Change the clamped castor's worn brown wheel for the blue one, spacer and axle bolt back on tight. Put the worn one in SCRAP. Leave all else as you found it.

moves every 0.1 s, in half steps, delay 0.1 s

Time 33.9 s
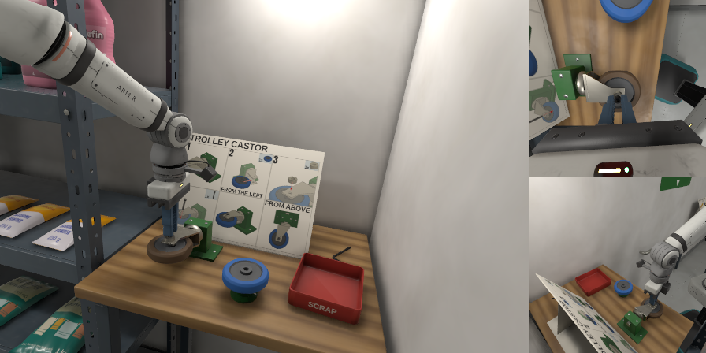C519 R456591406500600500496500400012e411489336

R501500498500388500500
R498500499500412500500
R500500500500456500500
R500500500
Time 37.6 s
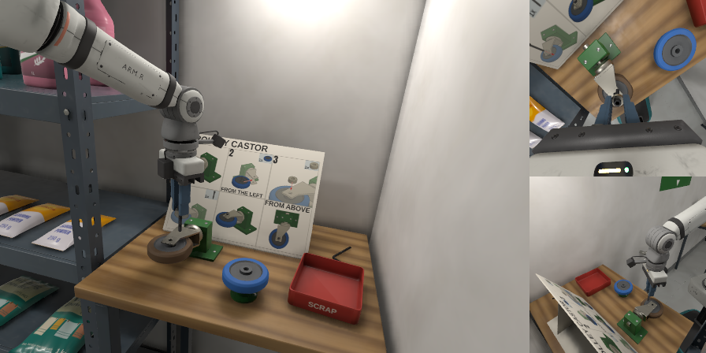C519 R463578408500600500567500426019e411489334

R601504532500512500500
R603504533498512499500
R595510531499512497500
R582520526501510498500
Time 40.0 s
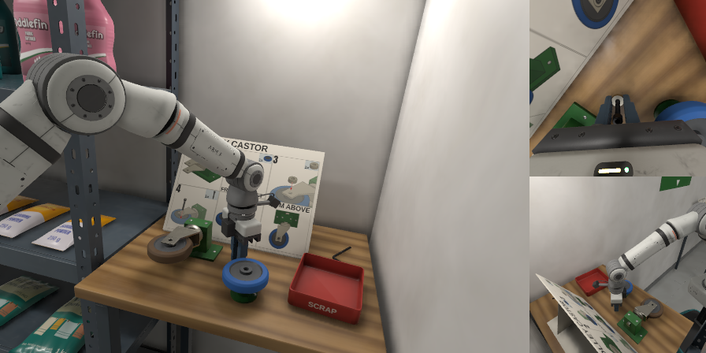C519 R495616418500600500557500418019e439513357

R500502500
hold
hold
R501500498500500500527
hold
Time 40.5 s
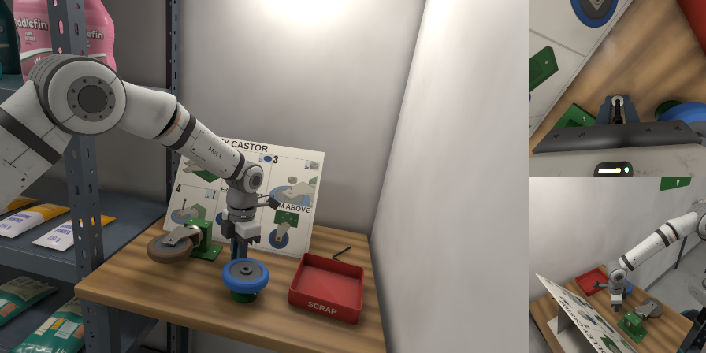C519 R495617418500600500557500418019e439513357

hold
hold
hold
hold
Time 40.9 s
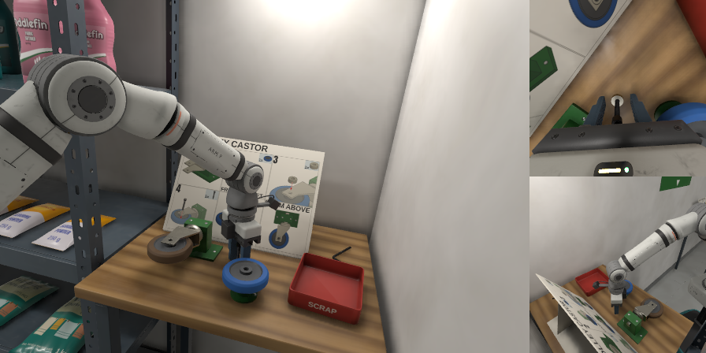C519 R495617418500600500557500418046e439513357

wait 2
R498462499
R498424499
R500400500
R498404499500500500540
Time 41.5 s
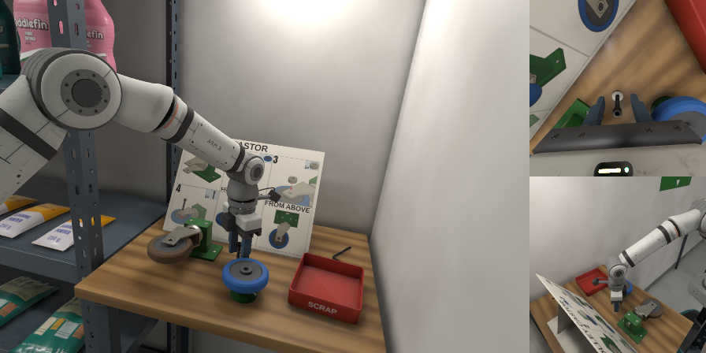C519 R495609418500600500557500418046e437510355

R484416496502500497540
R464432487508498491540
R438460476513498482540
R417484467517498478540
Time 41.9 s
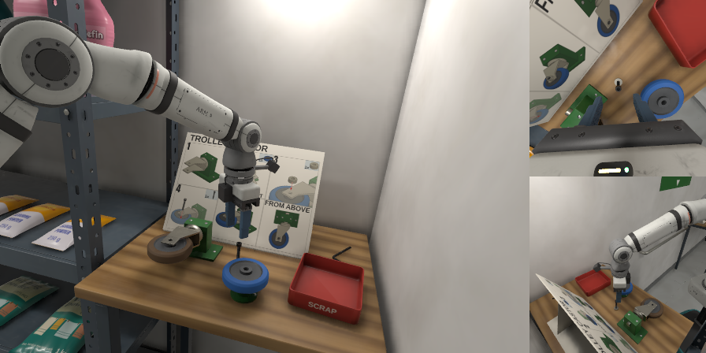C519 R491592417504600502557500418060e430502349

R405498465519498474540
R403498464520498472532
R403500464520500472500
R404500462519500474500
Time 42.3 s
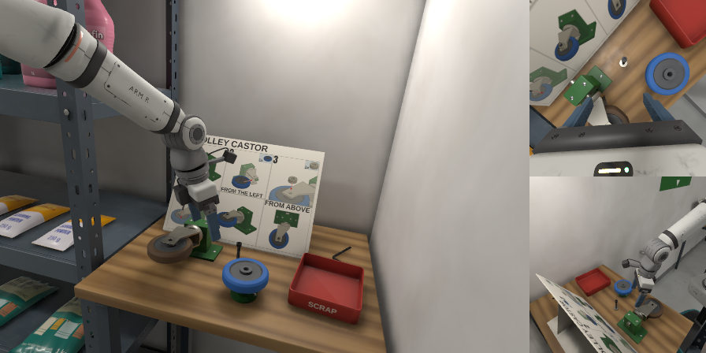C519 R473590410522596516558500419096e411488333

R404498462519498474500
R411498466516498475500
R443500479511498485500
R479500493505500496500
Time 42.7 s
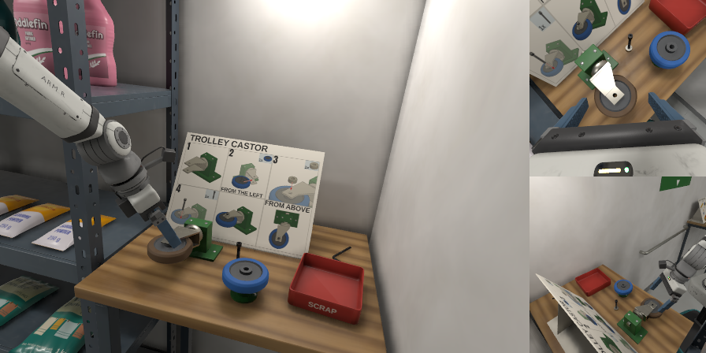C519 R453589402541587529559500419110e396482317

hold
R502500501
R503504502
R513524510
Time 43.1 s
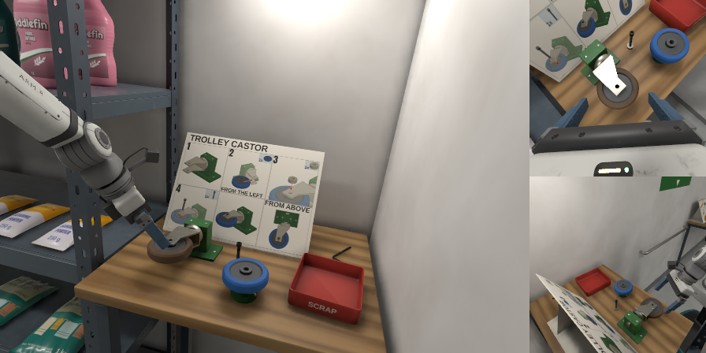C519 R450589402542585531559500419110e395482315

R522544517
R528554520
R526550519
R520538514
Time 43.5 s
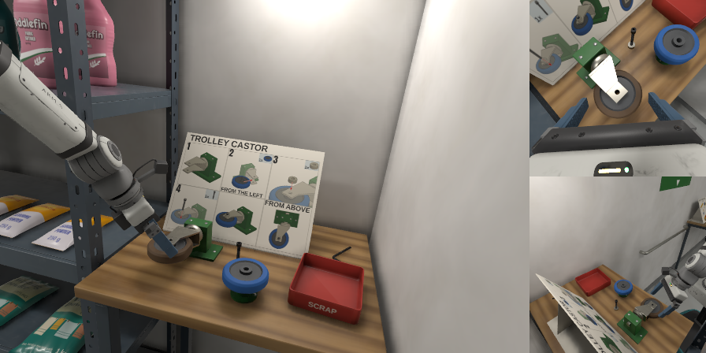C519 R454597405542585531559500419110e399484324

R513528510
R506514506
hold
R500498500
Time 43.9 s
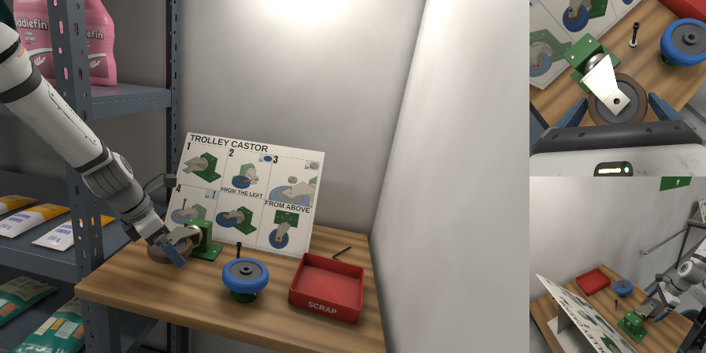C519 R457603407542585531559500419110e403486330

hold
R500500500500500500460
R500500500500500500460
R500498500500500500460
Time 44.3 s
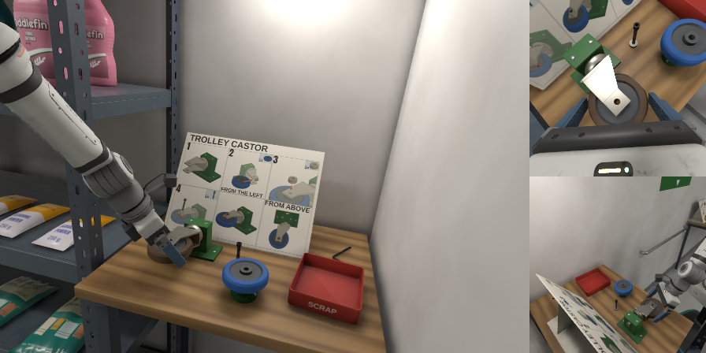C519 R457603407542585531559500419106e403486330

R500498500500500500460
R500498500500500500490
R500498500500500500490
R500498500500500500490
hold
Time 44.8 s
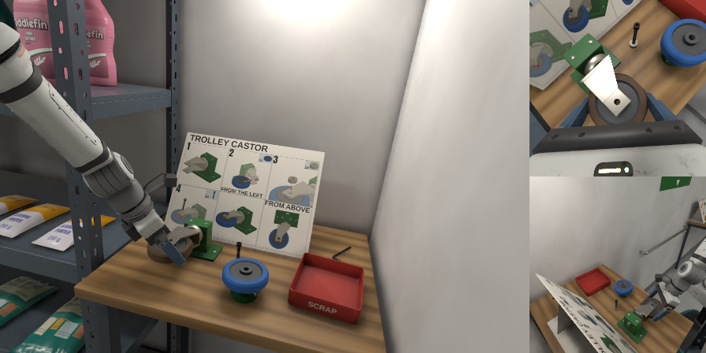C519 R457603407542585531559500419098e403486330

hold
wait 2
R497498485
R494498467
R488498447
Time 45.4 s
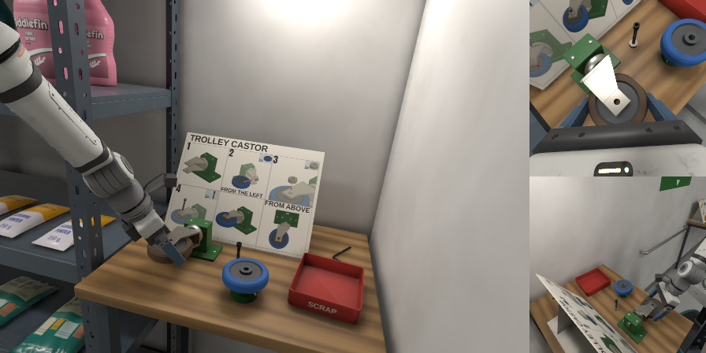C519 R457603406542585531559500419098e403485330

R486500439
R485500437
R488494440
R497468461
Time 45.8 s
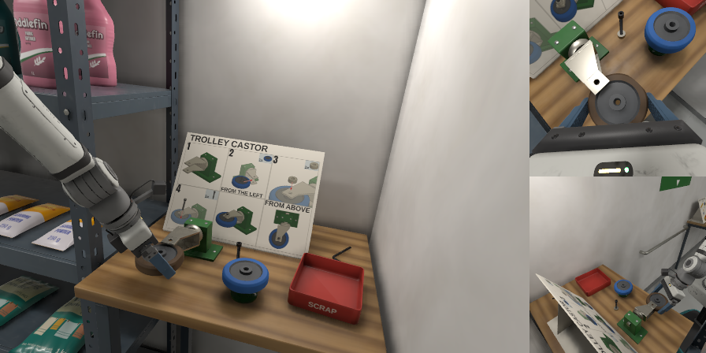C519 R455603394542585531559500419098e400483321

R510442487
R538450505500502500500
R569474511500504500500
R594494512500506500500
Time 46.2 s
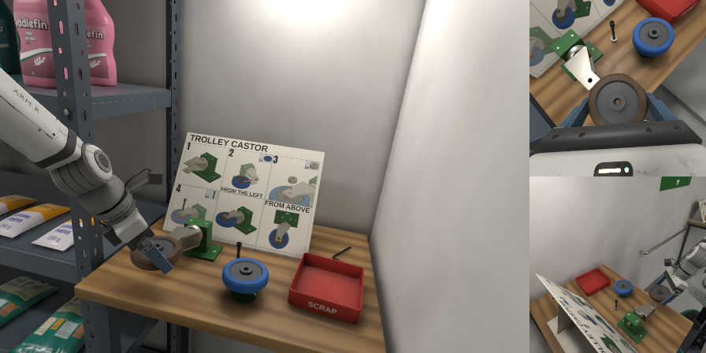C519 R457594390542585531559500419098e396481313

R602500511499508497500
R603502512499508497500
R605504513501506498500
R605504513501506498500
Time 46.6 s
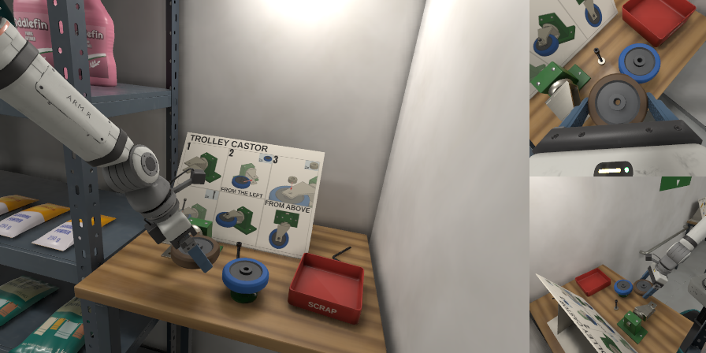C519 R480595393544586528554500416098e408485323

R603502512501508498500
R603502512498508499500
R606504511498506499500
R605504513501506498500
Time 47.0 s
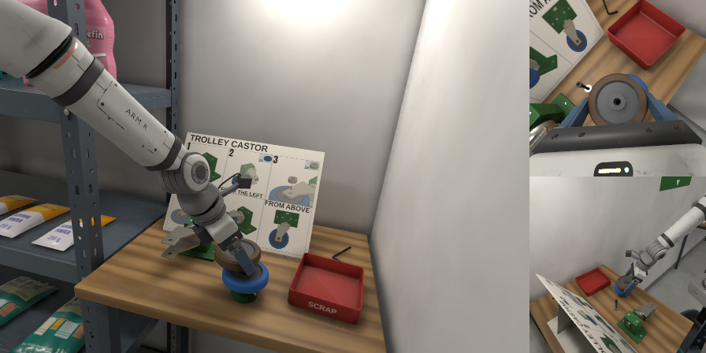C519 R499596395545586526550500413098e418489329

R605504513501508498500
R603504512501508498500
R603504512501506498500
R603504512501506498500
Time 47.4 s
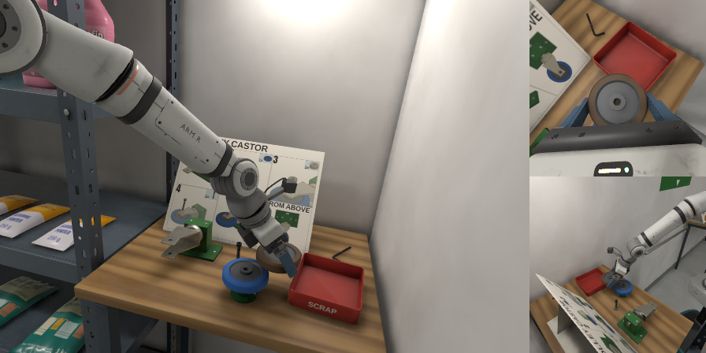C519 R524598398546586524545500411098e435499336

R605504513501508498500
R605504513499508497500
R597502511498506499500
R561500507
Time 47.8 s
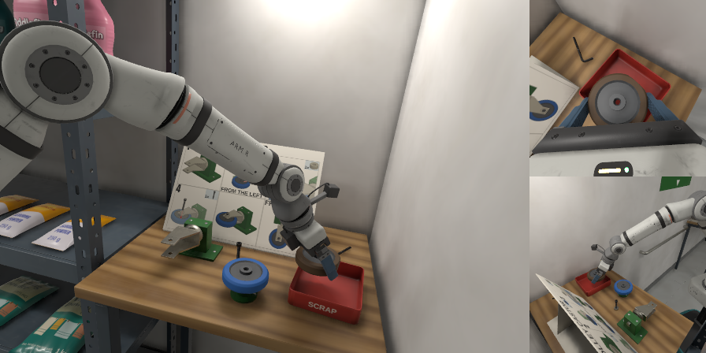C519 R543599400547585521541500409098e445507340

R522500501501502498500
R500496500
hold
R497504501
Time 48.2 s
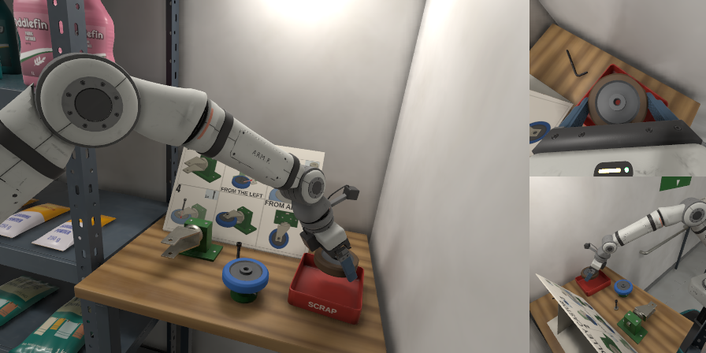C519 R551599401548585521540500408098e450512342

R497528498
R496552495
R497564496
R498556499
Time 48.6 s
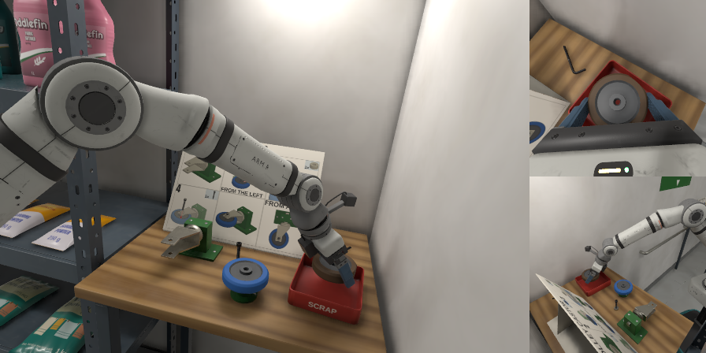C519 R551607400548585520540500408098e452515343

R498540499
R500524500
R500510500
hold
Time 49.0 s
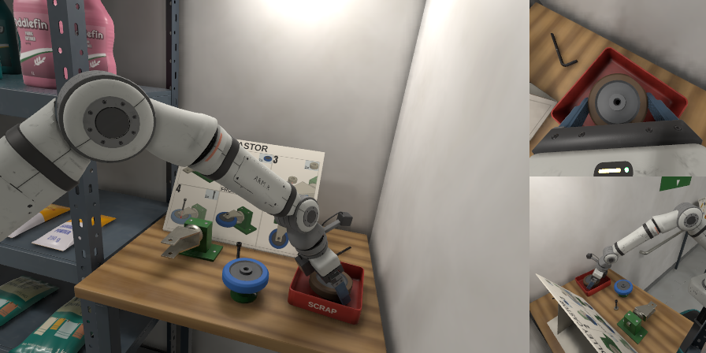C519 R551615400548585520540500408098e454517344

hold
hold
R500498500500500500510
R500498500500500500507
hold
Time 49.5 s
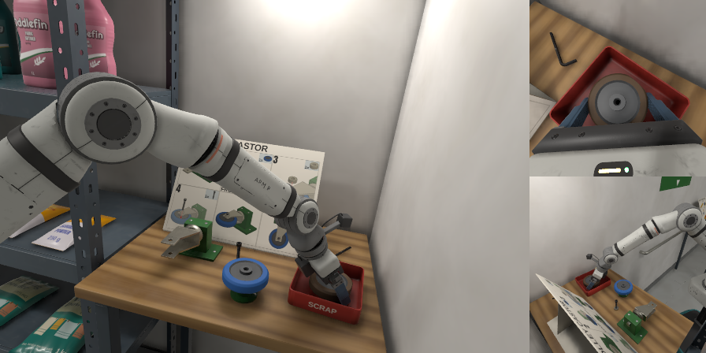C519 R551615400548585520540500408098e454517344

R498500499
hold
hold
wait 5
R500470500
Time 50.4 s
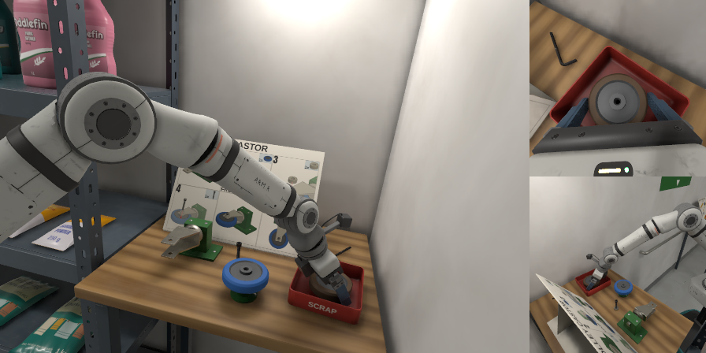C519 R551615400548585520540500408105e454517344

R498440499500500500505
R497416498
R486416497
R457438492
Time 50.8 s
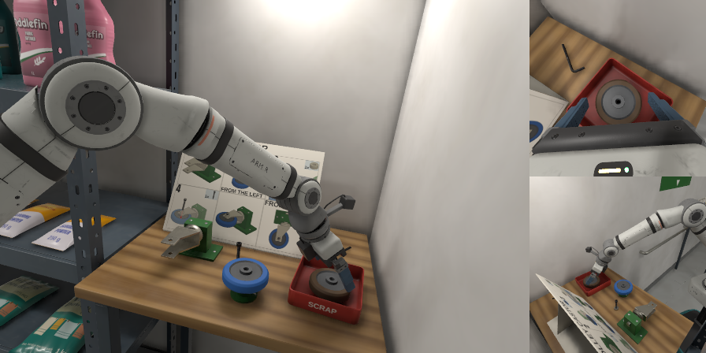C519 R550602400548585521540500408110e451513342

R421468485
R401486481500498500500
R394494480
R393496479
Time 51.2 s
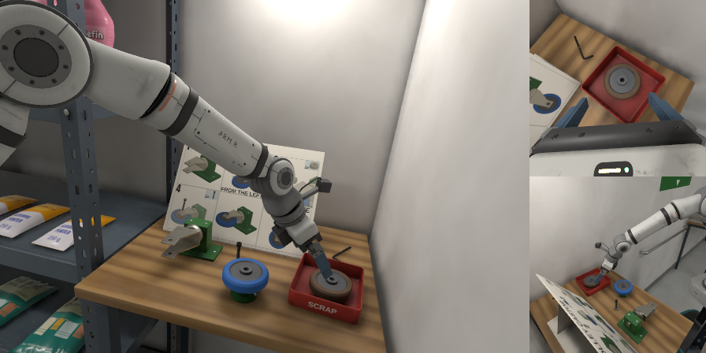C519 R534595397548585521540500409110e440502338

R393498479499498502500
R393498479
R393498479
R393498479500498500500
